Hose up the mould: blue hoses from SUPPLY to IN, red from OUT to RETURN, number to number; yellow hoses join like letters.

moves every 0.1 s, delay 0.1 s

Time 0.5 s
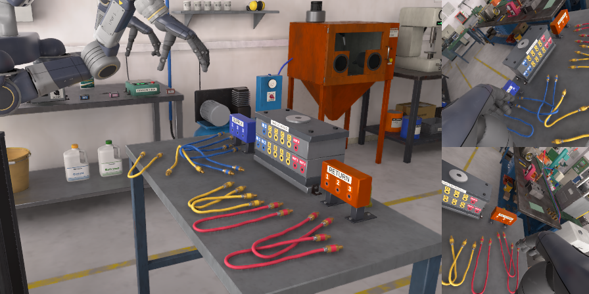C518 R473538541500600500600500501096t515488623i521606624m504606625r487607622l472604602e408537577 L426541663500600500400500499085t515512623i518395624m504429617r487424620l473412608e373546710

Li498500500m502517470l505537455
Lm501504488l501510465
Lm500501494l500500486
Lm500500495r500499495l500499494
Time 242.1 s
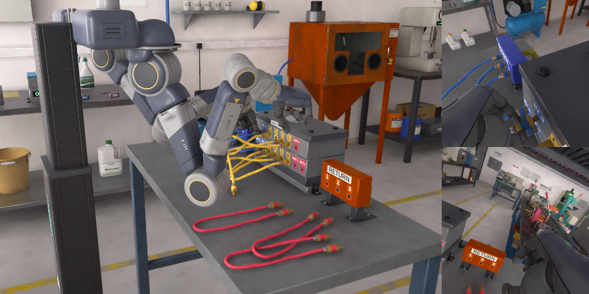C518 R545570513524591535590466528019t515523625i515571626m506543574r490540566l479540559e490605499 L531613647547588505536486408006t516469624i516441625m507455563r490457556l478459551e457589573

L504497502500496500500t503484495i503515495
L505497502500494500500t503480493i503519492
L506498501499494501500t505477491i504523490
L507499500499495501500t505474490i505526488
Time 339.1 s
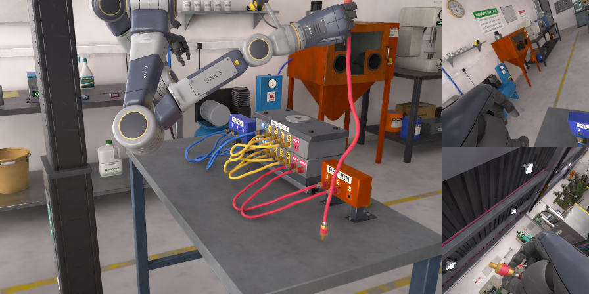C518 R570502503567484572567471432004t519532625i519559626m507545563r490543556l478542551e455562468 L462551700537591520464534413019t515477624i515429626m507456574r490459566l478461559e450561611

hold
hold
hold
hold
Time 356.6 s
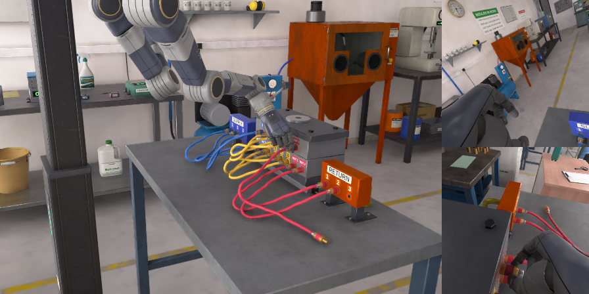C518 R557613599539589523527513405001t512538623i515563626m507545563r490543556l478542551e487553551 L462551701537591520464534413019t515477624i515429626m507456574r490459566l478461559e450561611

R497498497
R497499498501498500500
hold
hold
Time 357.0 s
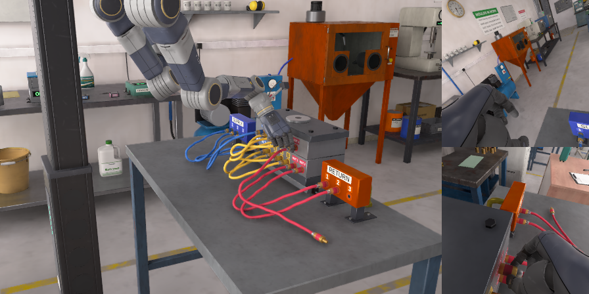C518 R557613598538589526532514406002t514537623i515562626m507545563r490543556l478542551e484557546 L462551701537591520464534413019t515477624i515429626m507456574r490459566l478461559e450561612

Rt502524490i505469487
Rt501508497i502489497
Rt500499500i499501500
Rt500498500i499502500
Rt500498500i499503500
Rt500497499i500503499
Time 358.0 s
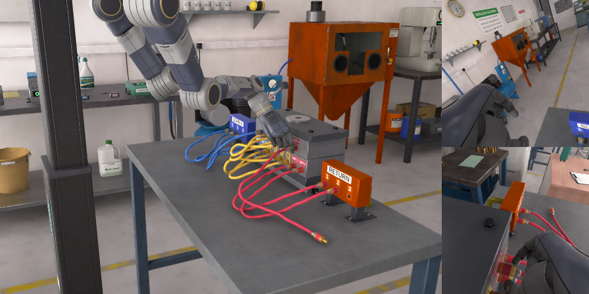C518 R556613598538589526532514406016t514526623i515572625m507544566r490542559l478540554e484557546 L462551701537591520464534413019t515477624i515429626m507456574r490459566l478461559e450561611

R500498498i500499500m500500506r500500504l500500503
R498495497t500499501r500500502l500500502
R495492495r500500502
R493487489499502499500m500500501r500500502l501500501
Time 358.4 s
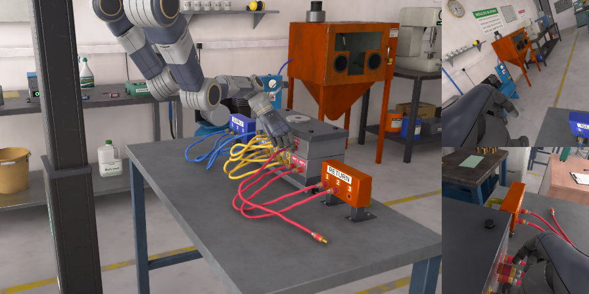C518 R556612598538589526532514406019t515523624i515571626m507544573r490541563l478540557e484557546 L462551701537591520464534413019t515477624i515429626m507456574r490459566l478461559e450561611

R493483481499504499500r500500502l501500501
R496482468499507498500r500499501
R500483456499511498500r500499501l500499501
R503484448498514497500
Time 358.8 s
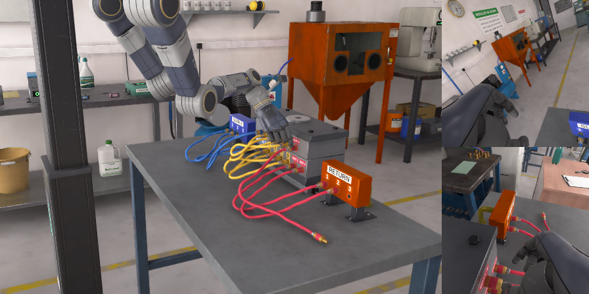C518 R554605590541588523526512404020t515523625i515571625m507544574r490541566l479540559e481562540 L462551701537591520464534413019t515477624i515429626m507456574r490459566l478461559e450561611

R504485444497516496500
R504485442497516497500
R505485442497516497500
R506485443497516497500
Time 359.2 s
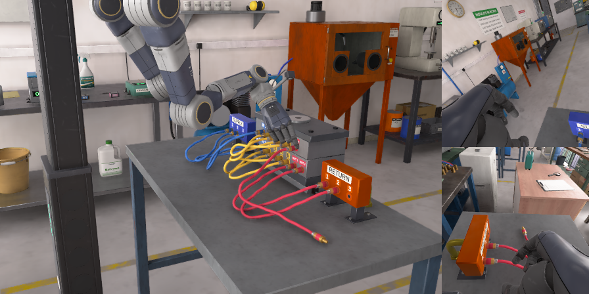C518 R556598565549587509505508400020t515523625i515571625m507544574r490540566l478539559e478566531 L462551701537591520464534413019t515477624i515429626m507456574r490459566l478461559e450561611

R505485444497516497500
R505485445496516498500
R505486447496515498500
R505487452497514498500
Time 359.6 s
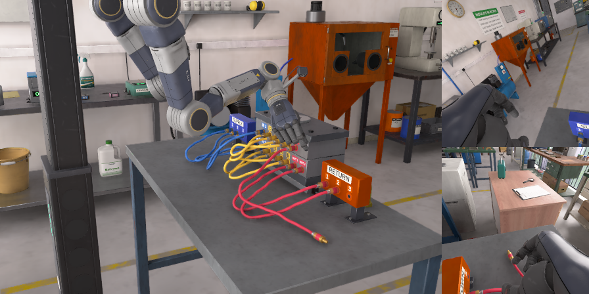C518 R558591540552585493481504402020t515523625i515571625m507544574r490540566l478539559e477568525 L462551701537591520464534413019t515477624i515429626m507456574r490459566l478461559e450561611

R503489458497512498500
R502491469497509499500
R501494480498505499500
R501497490499502499500
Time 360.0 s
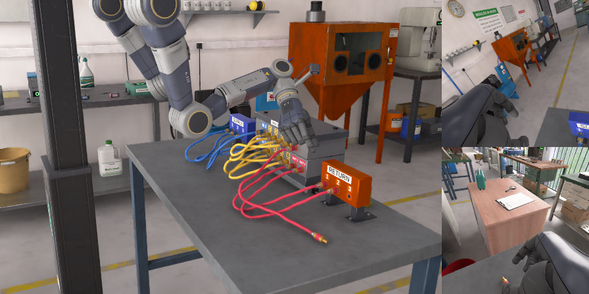C518 R560586521552583480463500407020t515523625i515571625m507544574r490540566l478539559e479569523 L462551701537591520464534413019t515477624i515429626m507456574r490459566l478461559e450561611

R500499497500501500500
R499500500
hold
hold
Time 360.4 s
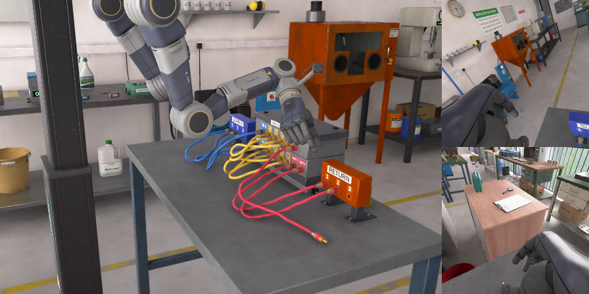C518 R561586519552583478461500408020t515523625i515571625m507544574r490540566l478539559e479569523 L462551701537591520464534413019t515477624i515429626m507456574r490459566l478461559e450561611

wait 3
R499500500
hold
hold
R499499499
R499501499 L499501499
R499505499e501506500 L499505499e500506500
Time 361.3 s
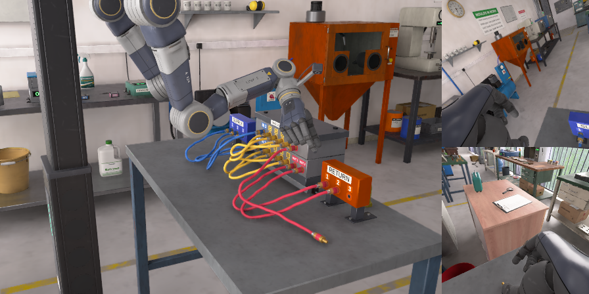C518 R561586519552583478461500408020t515523625i515571625m507544574r490540566l478539559e479569523 L462551701537591520464534413019t515477624i515429626m507456574r490459566l478461559e450561611

R499512499e502513500 L499511499e501513500
R499518499e501518500 L499517499e501518500
R499522499e500520500 L499522499e499521498
R499525499e500521500 L499525499e497523496
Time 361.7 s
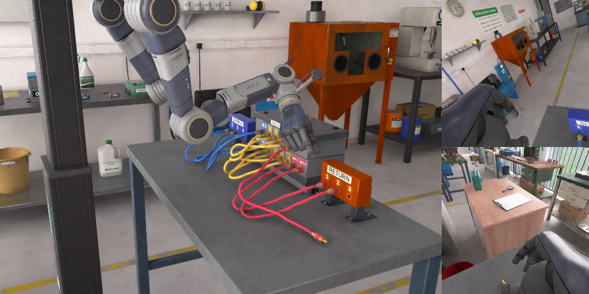C518 R560591519552583478461500408020t515523625i515571625m507544574r490540566l478539559e479574522 L462556701537591520464534413019t515477624i515429626m507456574r490459566l478461559e450566611

R499522499e501520501 L499522499e498522498
R499519499e501520501 L499519499e500520500
R500519499e502519501 L499519499e501520500
R500519499e502519501 L499519499e501520500
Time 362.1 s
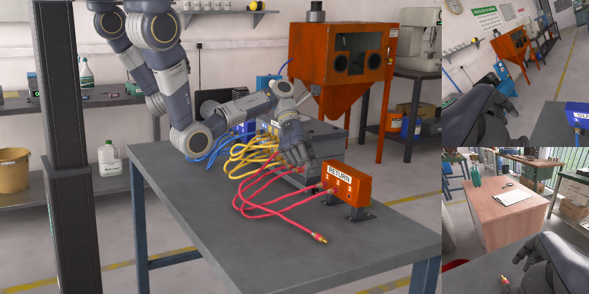C518 R560602519552583478461500408020t515523625i515571625m507544574r490540566l478539559e478583522 L462567701537591520464534413019t515477624i515429626m507456574r490459566l478461559e449576610

R499519500e501520501 L499519499e501520500
R499521500e501520501 L499521499e500520500
R499520499e501520500 L499520499e500520500
R499519499e501520500 L499519499e500520500
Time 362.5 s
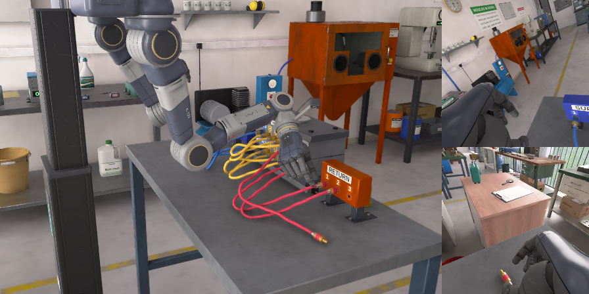C518 R560611519552583478461500408020t515523625i515571625m507544574r490540566l478539559e479592522 L462576701537591520464534413019t515477624i515429626m507456574r490459566l478461559e449585610

R499519499e501520501 L499518499e501519501
R499520499e501520501 L499519499e501520500
R499519499e501520501 L499519500e501520501
R499515499e502519501 L499515500e503518503
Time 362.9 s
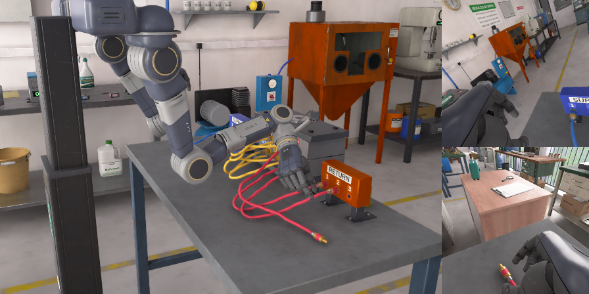C518 R560620519552583478461500408020t515523625i515571625m507544574r490540566l478539559e479601522 L462585701537591520464534413019t515477624i515429626m507456574r490459566l478461559e449594610

R500509499e503515502 L499509499e505513504
hold
R499500500
hold
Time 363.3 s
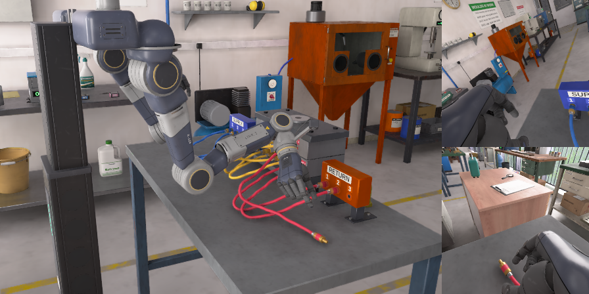C518 R561624519552583478461500408020t515523625i515571625m507544574r490540566l478539559e479608523 L462590701537591520465534413019t515477624i515429626m507456574r490459566l478461559e450600612

hold
R499501499
R499501499499501500500
R500501499496503502500
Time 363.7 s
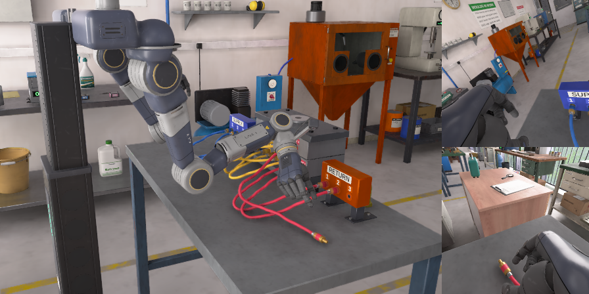C518 R560625519552583478461500408020t515523625i515571625m507544574r490540566l478539559e479607523 L462590701537591520464534413019t515477624i515429626m507456574r490459566l478461559e450600612

R500502499493506504500
R500503497489512506500e516489522
R500505496487516508500e517482537
R500508497492518507500e518478538
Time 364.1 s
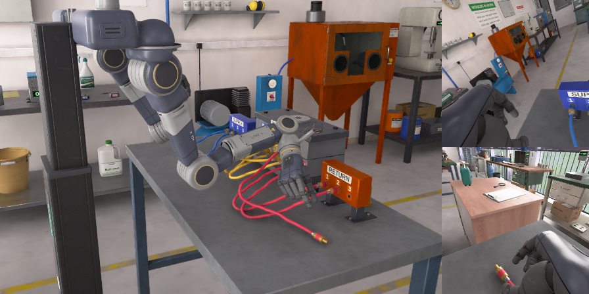C518 R560626518544582464452488413020t515523625i515571625m507544574r490540566l478539559e483605528 L462590701537591520464534413019t515477624i515429626m507456574r490459566l478461559e450600612

R500511496499517504500e518478530
R502512495507514497500e510484521
R504512495513510491500e501491515
R502508495512505490500e495497510
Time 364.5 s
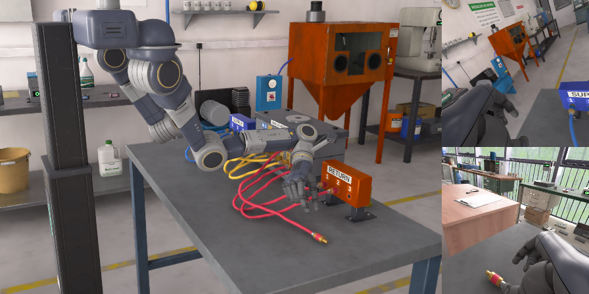C518 R561630516529583453433483428020t515523625i515571625m507544574r490540566l478539559e489596541 L462590701537591520464534413019t515477624i515429626m507456574r490459566l478461559e450600612

R500503497508502493500e493499507
R499501498504501496500
hold
hold
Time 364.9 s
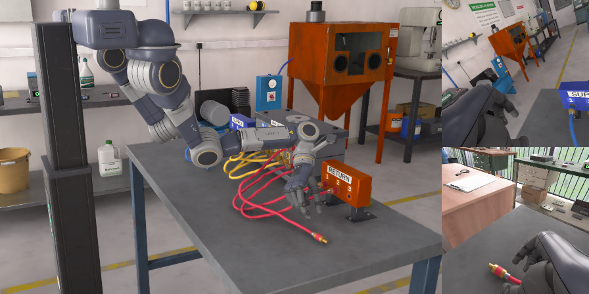C518 R562633515536585462428500431020t515523625i515571625m507544574r490540566l478539559e487596544 L462590701537591520464534413019t515477624i515429626m507456574r490459566l478461559e450600612

hold
R500505495
R500510490501500501500
R501517486
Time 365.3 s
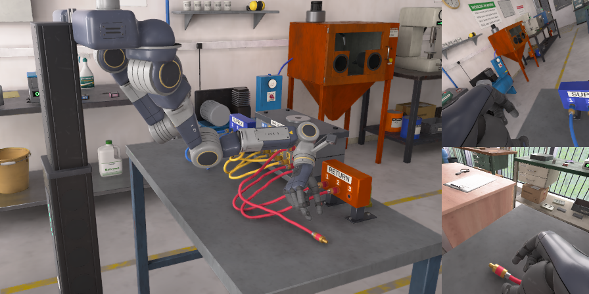C518 R562634515536585462428500431020t515523625i515571625m507544574r490540566l478539559e487596544 L462590701537591520464534413019t515477624i515429626m507456574r490459566l478461559e450600612

R502522484501500501500
R501521487
R500518493
R499512497
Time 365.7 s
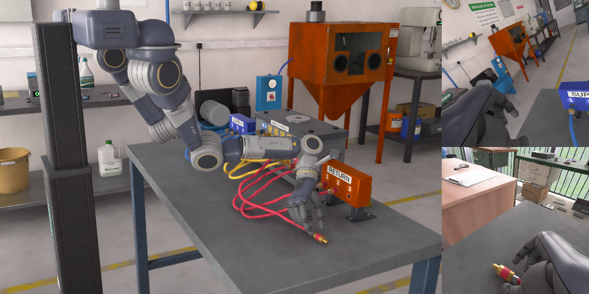C518 R563642509535586463428500431020t515523625i515571625m507544574r490540566l478539559e488597541 L462590701537591520464534413019t515477624i515429626m507456574r490459566l478461559e450600612

R499507499
R499504500
hold
hold
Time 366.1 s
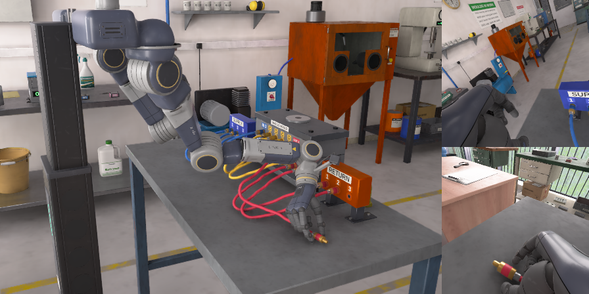C518 R563645508535586463428500431019t516523625i515571625m507544574r490540566l478539559e488598540 L462590701537591520464534413019t515477624i515429626m507456574r490459566l478461559e450600612

Rt498505500i499496500
Ri499495500
Rt499506500
Rt499506500i500493500
Rt498506499
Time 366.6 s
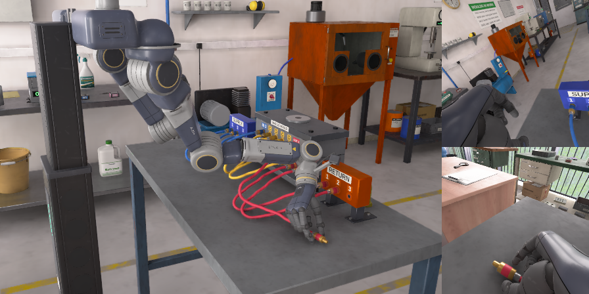C518 R563645508535586463428500431015t516527625i515570626m507544574r490540566l478539559e488598540 L462590701537591520464534413019t515477624i515429626m507456574r490459566l478461559e450600611

Rt499506499i501492499
Rt499506499i501491499
Rt499504500
Rt499502499i500495499
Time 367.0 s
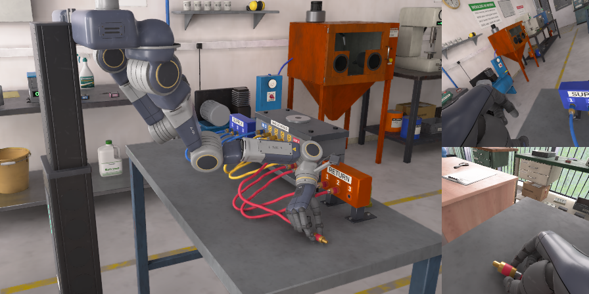C518 R563645508535586463428499431006t516533624i516563626m507544574r490540566l478539559e488598540 L462590701537591520464534413019t515477624i515429626m507456574r490459566l478461559e450600611

Rt500511496i502487495m500500498r500501498l501501498
Rt501520492i503479491m500500497r500500497
Rt501523491i503478491m500500497r500500497l501500497
R499502498t501523491m500500497r500500497l500500497
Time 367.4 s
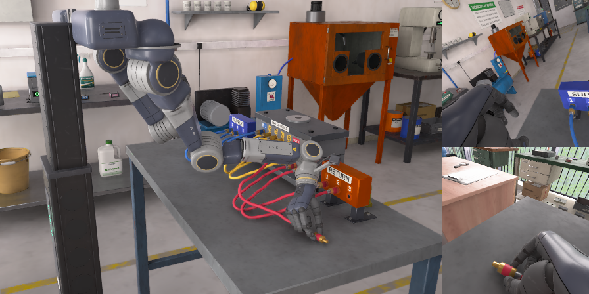C518 R563646509535586463428500431004t517533624i516561625m507544572r490540564l479540558e488598540 L462590701537591520464534413019t515477624i515429626m507456574r490459566l478461559e450600612

R499497498m500500497r500500497
R499491499m500500497r500500497l500500498
R501479501501496500500t501519493i503482493m500500497r500500497l501501498
R502468504501491500500t501512496i502488496m500500497l501501498
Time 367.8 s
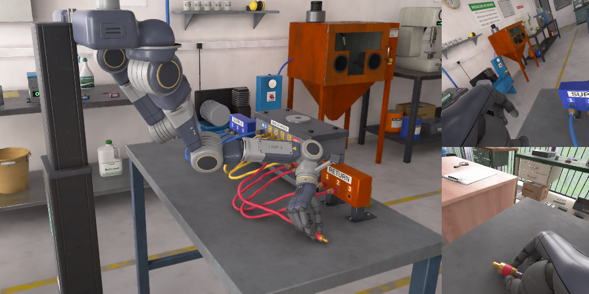C518 R563644508535586464428500431003t516534624i515561625m507544568r490540561l479540555e488598540 L462590701537591520464534413019t515477624i515429626m507456574r490459566l478461559e450600612

R504460508502484499500t501509497i502491497m500500497r500501497l500501498
R506458511503476499500t501512496i502488496m500500497l500500498e484506501
R509465513503470499500t501514495i502486495l500501498
R511474515503467500500t502517494i503483494m500501498r499501499l500501499
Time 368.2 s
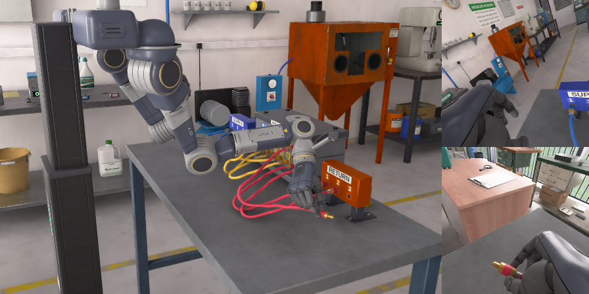C518 R565628512543587476447503415004t516534624i516561625m507544565r491541558l479541552e482600540 L462590701537591520464534413019t515477624i515429626m507456574r490459566l478461559e450600612

R512483515504465500500t502519493i503481493
R512491515504464500500t502521492i504479492r499501499
R512498516504465501500t502522492i504478491r500501499
R513504515504467502500r500502499
